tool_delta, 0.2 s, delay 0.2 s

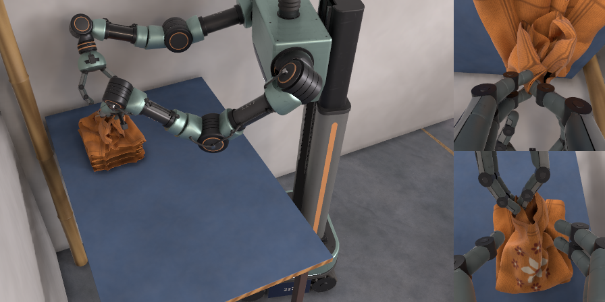R -410 995 1328, 27 77 -58, -91 0 -42, 59, tips 0 -39 145, 12 38 147, -12 38 147. L -367 1025 1275, -26 78 57, -91 1 -42, 0, tips 0 5 146, 12 -3 147, -12 -3 147. Base. Camera 1201, 0 68 73, 100 0 0

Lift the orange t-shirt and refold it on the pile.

R502500495500500500501t500500500i500500500m500500500 L500500500500500500501t500470480i500525485m500524486 B500500500
